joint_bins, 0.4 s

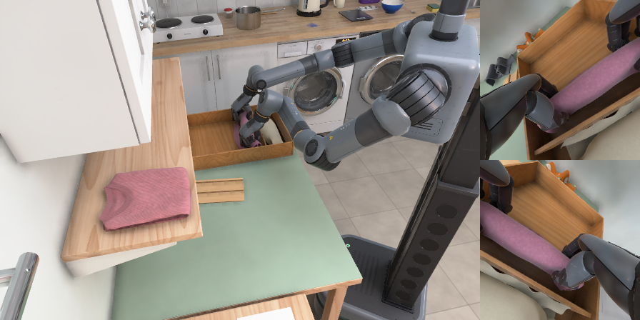R joints 58 27 -62 53 70 -50 -3, 704 -118 858, -16 -7 -98, 80 58 -17, 7, tips 18 34 123, 25 58 124, 6 57 124, -14 43 56. L joints 39 9 -50 72 9 -88 92, 604 14 857, -13 -14 -98, -78 -59 18, 10, tips 17 -32 123, 25 -59 124, 6 -57 124, -14 -43 57. Torso joints 738. Base. Camera 128 1015 1699, 36 -68 -64, -90 -44 -5

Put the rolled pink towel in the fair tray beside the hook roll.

127 128 128 129 128 130 127 0 128 127 128 128 129 128 128 128 128 128 128 129 128 129 127 129 126 128 129 0 128 129 129 128 128 128 128 128 128 128 128 128 128 128 128 128
